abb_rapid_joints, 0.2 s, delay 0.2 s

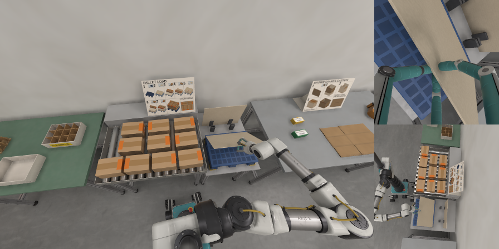R joints 84 110 -91 123 -104 53 -98, 407 -486 133, 50 -5 -87, 37 -89 27, 0, tips 0 -5 199, 8 5 199, -4 2 199. Torso joints 351. Base. Head -12 57. Camera 74 -26 1068, 53 -11 -84, -21 -98 -1
MoveAbsJ [83.7,110.3,-90.9,123.0,-104.5,53.0,-98.5], vmax, fine, tool0;
g_MoveTo 0.0;
Set_thumb [0.0,-4.7,198.5];
Set_index [8.1,4.9,198.6];
Set_middle [-4.3,2.0,199.3];
Set_torso [350.9];
Set_base [0.0,0.0,0.0];
Set_head [-12.0,56.9];

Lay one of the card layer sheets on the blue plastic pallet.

MoveAbsJ [81.6,115.7,-101.5,126.9,-114.4,40.6,-94.3], vmax, fine, tool0;
g_MoveTo 8.6;
Set_thumb [0.0,7.3,193.6];
Set_index [-8.0,-4.7,191.8];
Set_middle [12.7,-7.1,191.2];
Set_base [0.0,-0.1,0.0];
